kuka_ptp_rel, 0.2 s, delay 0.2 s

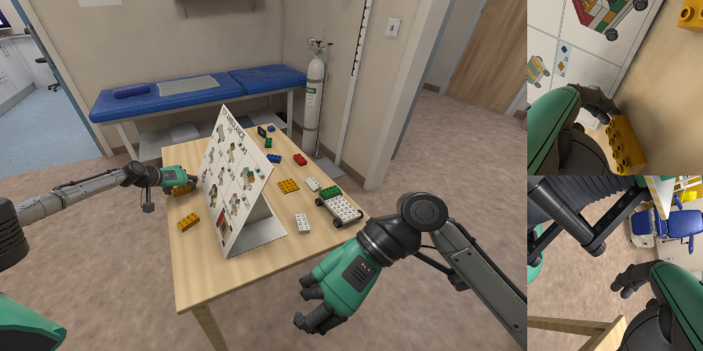R joints 41 25 -43 113 89 -99 -103, 331 19 143, 14 45 -88, -96 30 0, 76, tips 15 1 124, 24 92 125, 6 92 125, -10 40 66, -21 39 60. L joints 59 63 -71 55 122 -26 -94, 605 545 21, 38 38 -84, -70 72 0, 69, tips 15 -5 124, 23 -88 125, 6 -90 125, -10 -40 66, -22 -39 59. Torso joints 236. Base. Head 20 32. Camera 144 31 559, 72 29 -63, 34 -94 -5

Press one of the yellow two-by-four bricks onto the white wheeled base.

R: GRIP(76.0)
L: PTP_REL {A1 0.00, A2 0.04, A3 -0.01, A4 0.05, A5 0.00, A6 0.02, A7 0.02}
L: GRIP(58.7)
L: SET_thumb({thumb_x 0.0, thumb_y 1.2, thumb_z 0.0})
L: SET_index({index_x 0.0, index_y -1.8, index_z 0.0})
L: SET_middle({middle_x -0.3, middle_y 4.3, middle_z 0.0})
